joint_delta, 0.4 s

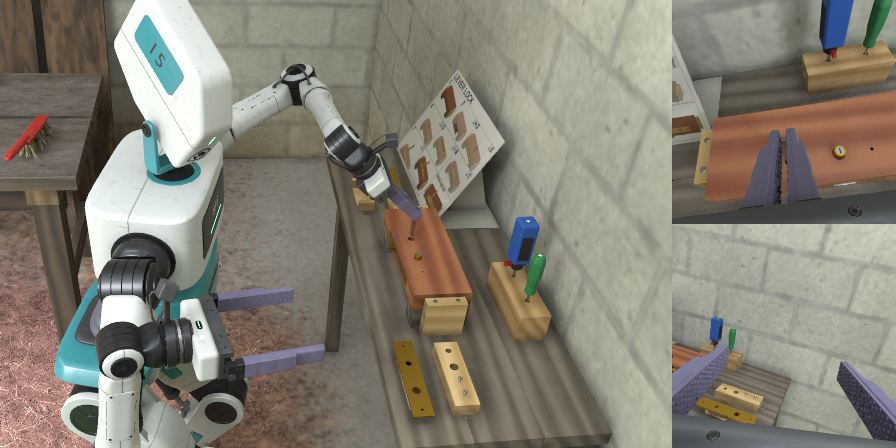R joints 8 48 71 132 -78 88 -4, 352 -388 1181, 91 41 -7, 41 -91 6, 128. L joints 111 45 -97 117 -118 85 84, 564 206 995, 69 14 -71, 20 -98 0, 7. Torso joints 266. Base. Camera 399 -1190 1944, -1 81 -58, 100 6 7

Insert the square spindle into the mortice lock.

L485501493507482494512493 B500500500
